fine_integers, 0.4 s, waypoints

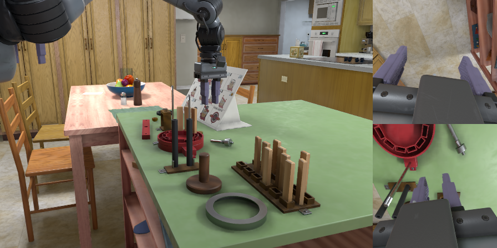R 414 -566 174, 1 0 -100, 62 -79 0, 27. L 387 63 298, 0 0 -100, 0 -100 0, 94. Base. Camera -613 -698 380, 94 19 -27, 20 -98 0
41405,-56610,17444,29674,10236,73,2737,38675,6276,29775,31411,-9,-13,9400,0,0,0

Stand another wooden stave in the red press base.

30283,-66450,18116,30517,7473,21,2737,38676,6253,29798,31419,-9,-11,9400,14,9,-2
